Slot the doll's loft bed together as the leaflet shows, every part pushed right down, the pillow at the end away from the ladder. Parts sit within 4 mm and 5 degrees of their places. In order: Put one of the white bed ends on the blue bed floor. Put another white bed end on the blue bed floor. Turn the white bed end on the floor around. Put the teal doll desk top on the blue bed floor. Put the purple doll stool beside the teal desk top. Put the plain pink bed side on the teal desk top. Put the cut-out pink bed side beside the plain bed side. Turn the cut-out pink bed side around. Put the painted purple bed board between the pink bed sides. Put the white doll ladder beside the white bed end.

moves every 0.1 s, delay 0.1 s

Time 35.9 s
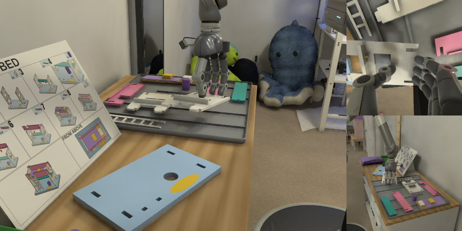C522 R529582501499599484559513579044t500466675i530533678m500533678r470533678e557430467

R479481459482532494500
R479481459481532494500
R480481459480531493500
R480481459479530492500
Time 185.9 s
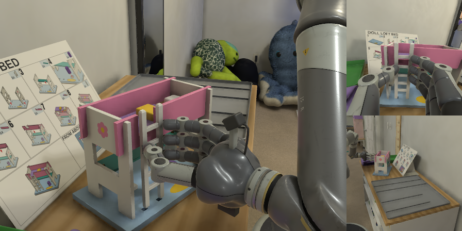C522 R499568378425500566566499575025t500475676i530524678m500523678r470524678e572506407

Re501504502
Re501504502
Re501504502
Re502504502
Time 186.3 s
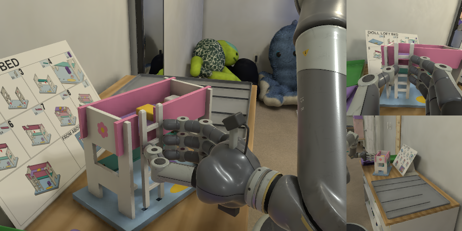C522 R500568378425500566566499575025t500475676i530524678m500523678r470524678e572507408

Re502506502
Re502506503
Re502506503
Re502505502
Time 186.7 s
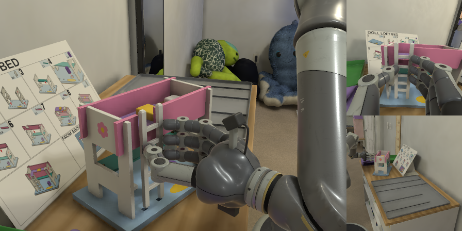C522 R499568378425500566566499575025t500475676i530524678m500523678r470524678e573509409

Re502505501
Re502504501
Re501504501
R500501500e501503501
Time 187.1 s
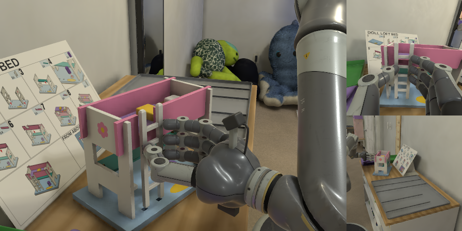C522 R499568378425500566566499575025t500475676i530524678m500523678r470524678e573511410

Re501503500
hold
Re500502500
hold
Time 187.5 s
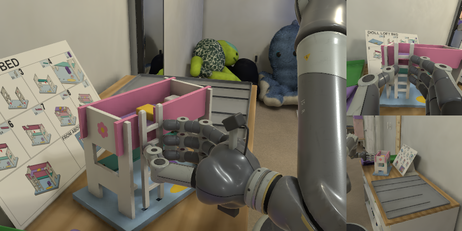C522 R499568378425500566566499575025t500475676i530524678m500523678r470524678e574512411

R500500501
hold
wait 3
R499501502
R499503503e501499500
